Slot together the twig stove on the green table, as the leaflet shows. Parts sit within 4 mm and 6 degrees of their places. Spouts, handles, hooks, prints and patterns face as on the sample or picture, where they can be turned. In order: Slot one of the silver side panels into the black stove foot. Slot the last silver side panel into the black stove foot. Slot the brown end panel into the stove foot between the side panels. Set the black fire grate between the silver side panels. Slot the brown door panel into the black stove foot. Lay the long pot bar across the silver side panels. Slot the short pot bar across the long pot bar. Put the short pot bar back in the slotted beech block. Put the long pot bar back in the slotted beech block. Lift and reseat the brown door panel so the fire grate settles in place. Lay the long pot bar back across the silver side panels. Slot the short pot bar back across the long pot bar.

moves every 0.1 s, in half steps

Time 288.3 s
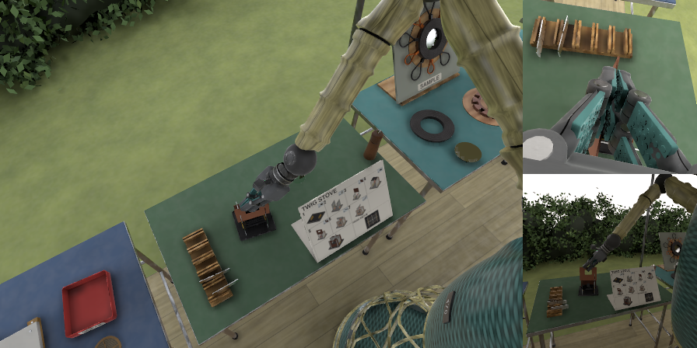C558 R468710350435574480471501596001e572581412

hold
R502500500
R502504502
R500508502
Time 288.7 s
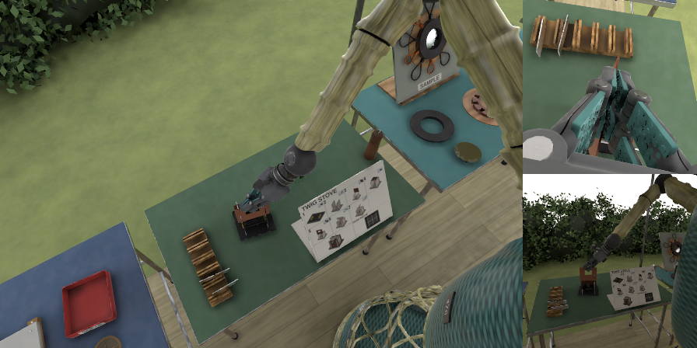C558 R468711350435574480471501596001e571581412

R500510500
R500510498
R502510498500502502500
R502510500
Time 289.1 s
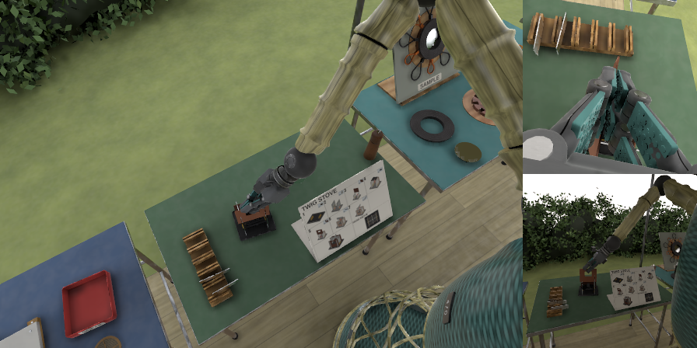C558 R468713350435573480472500596001e571584413

hold
hold
R500498498
hold
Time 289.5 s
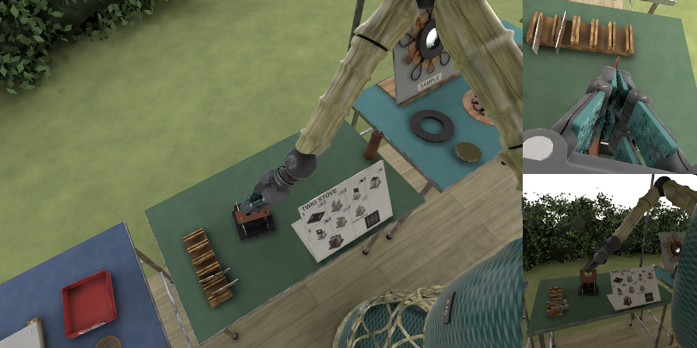C558 R468714350435573480472500596001e571586414

R500502498
R500514500
R500528500
R500534500
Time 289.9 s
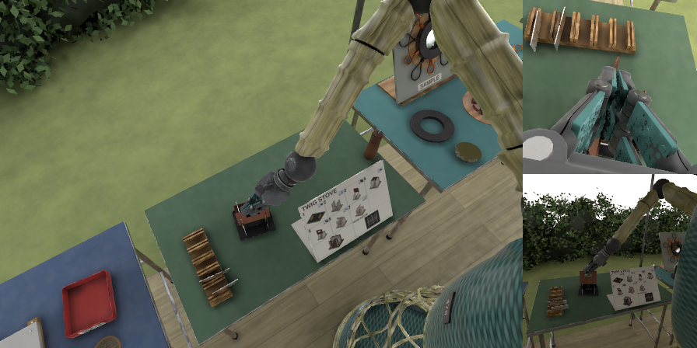C558 R468718350435573480472500596001e570589415

R500534500
R502534500e489530506
R502534500e489530506
R500534500e491534508
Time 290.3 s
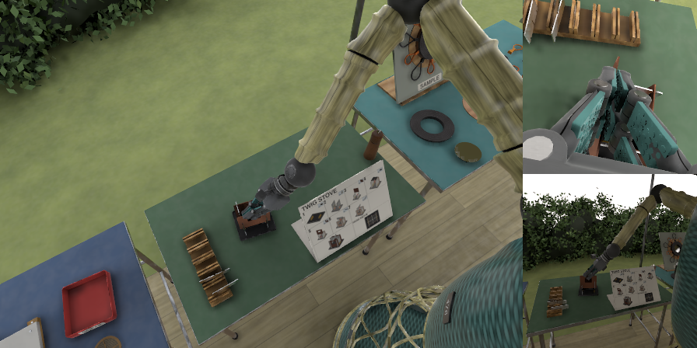C558 R468726350435573480472500596001e568596417

R500536500e494538509
R500536500
R500536500
R500528500
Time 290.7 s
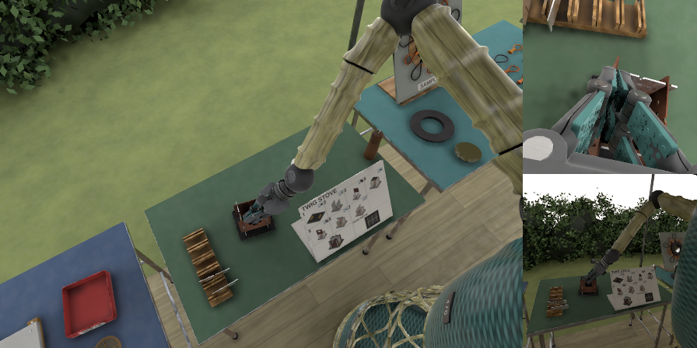C558 R468733350435573480472501596001e567604419

R500520500
R500510498
hold
hold
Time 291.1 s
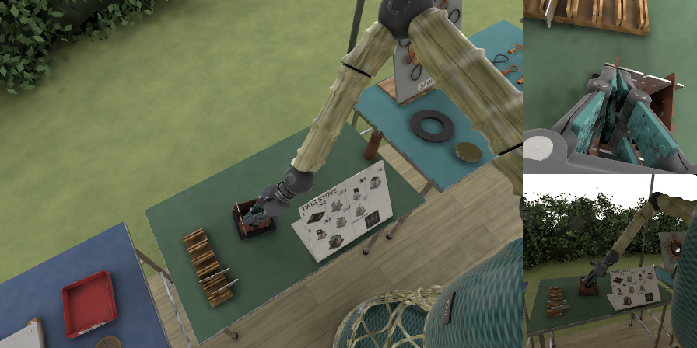C558 R468735350435573480472500596001e566606419

hold
hold
hold
R500502500500500500516
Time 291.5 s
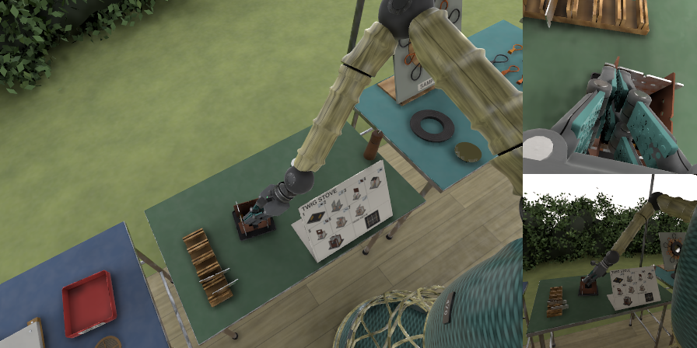C558 R468735350435573480472501596002e566606419

hold
hold
hold
hold
hold
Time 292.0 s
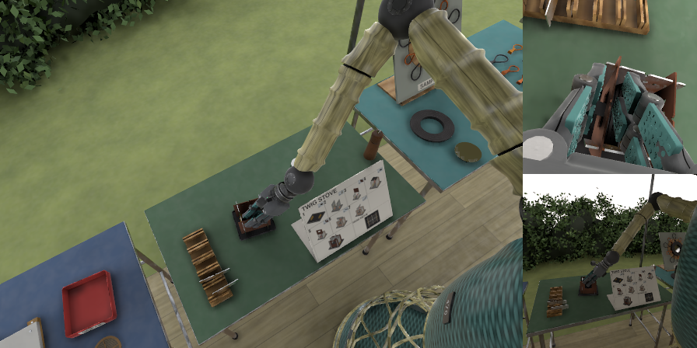C558 R468735350435573480472501596022e566607419

R500474500
R497446496500500500514
R488430482500498500500
R475434464500496502500
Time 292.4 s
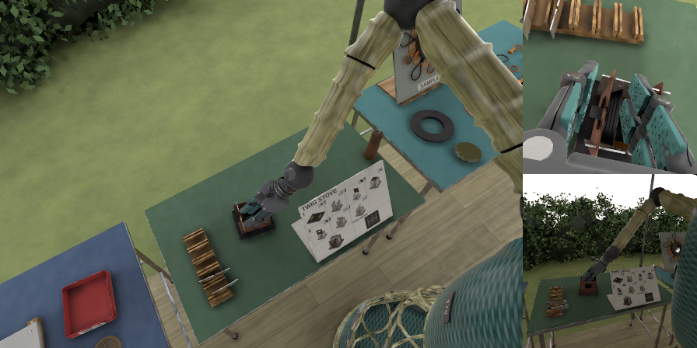C558 R467726349435573480471501596036e567598417

R459460443501496504500
R448488428499494504500
R442506421499494504500e428520463
R440512420499494504500e428530465
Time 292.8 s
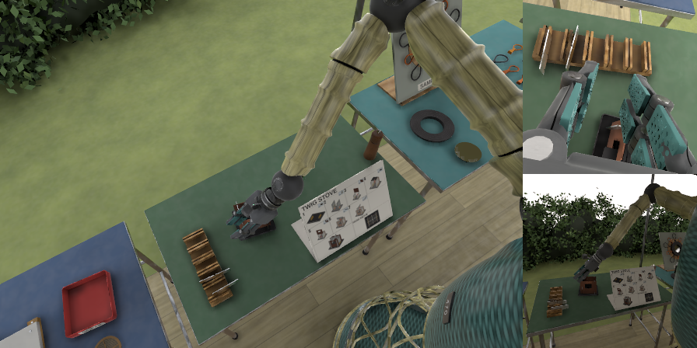C558 R456722335434571477467500595036e555596409

R442516419499494506500e430538464
R445522423497494507500e434544466
R447530425497494507500
R448534430497494507500
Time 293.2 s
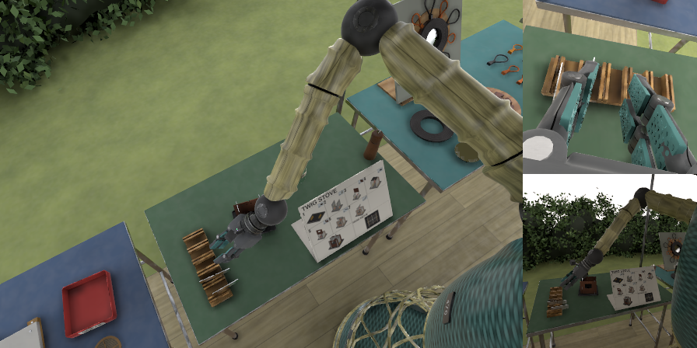C558 R444726318432568473463500593036e540605401

R462538448499496504500
R476536468
R489522486
hold
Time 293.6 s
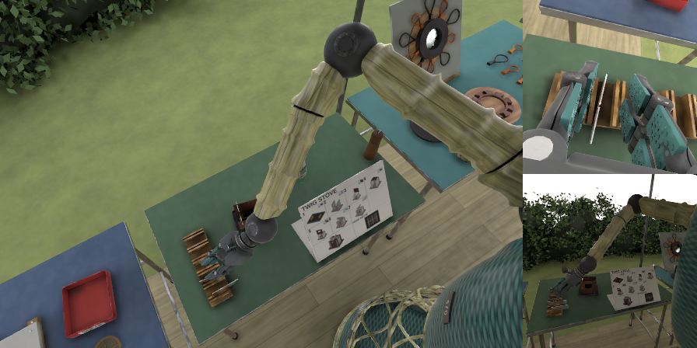C558 R438733310432567471461500592036e533614397

hold
R502498502500498500500
hold
R500500500
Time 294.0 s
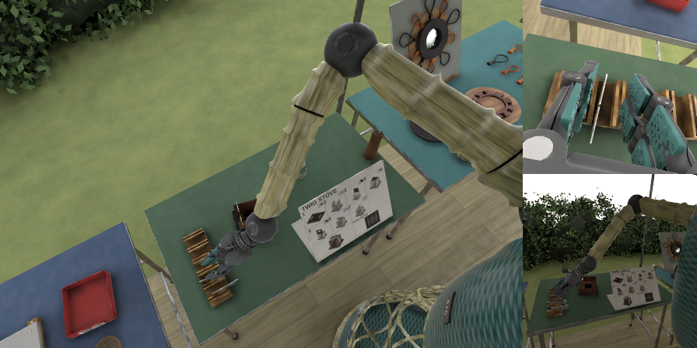C558 R439733311432567471461500592036e533614397

R500502498500500500478
R497512496
R493522495
R493528495
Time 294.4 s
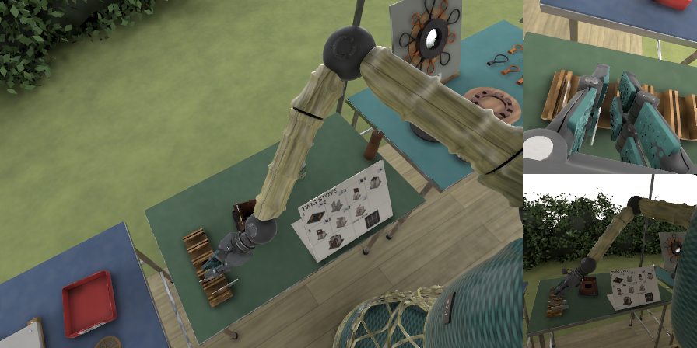C558 R438736310432567471461500592014e532616397

R493530495
R493530495
R493532495
R491528498
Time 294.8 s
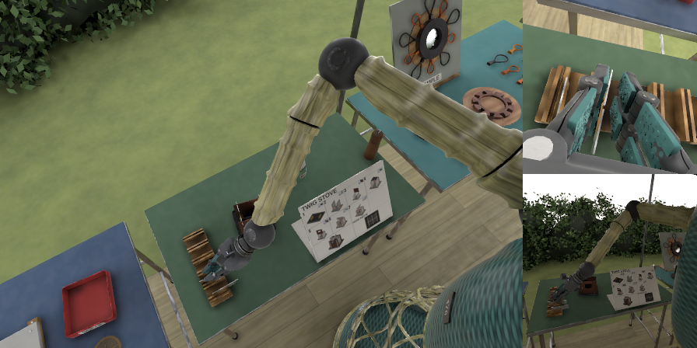C558 R436742309432567471461500592014e530623396

R493520497
R497510496
hold
hold
R500500500500500500486
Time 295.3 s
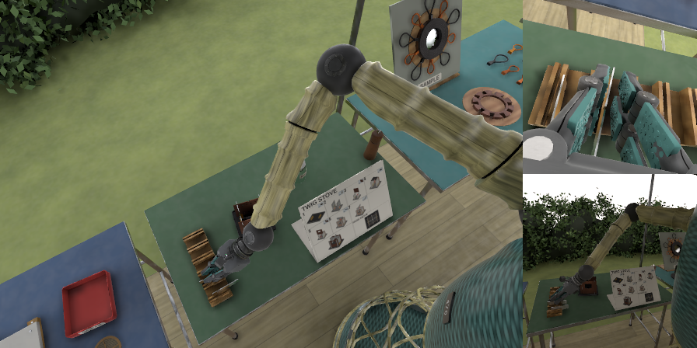C558 R435745309432567471461500592014e530626396

hold
hold
hold
hold
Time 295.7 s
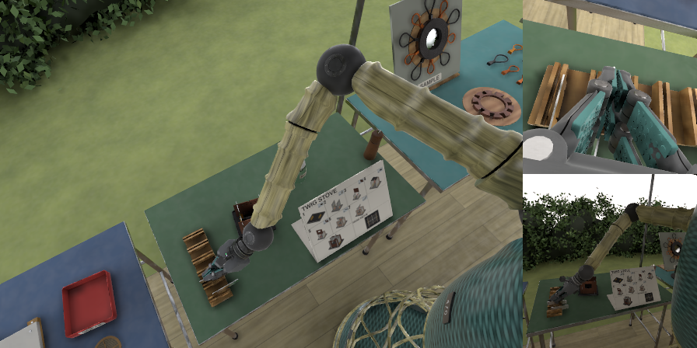C558 R435745309432567471461500592001e530626396

hold
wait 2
R500482500
R500462500
R503436506e510436500
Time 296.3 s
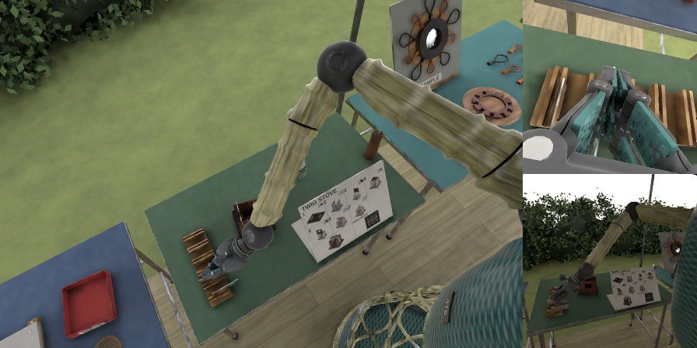C558 R435742309432567471461500592001e530623396

R511420516e521418504
R524420540500504500500e543418522
R541432566500506500500e562432539
R550448582500506500500e574450549
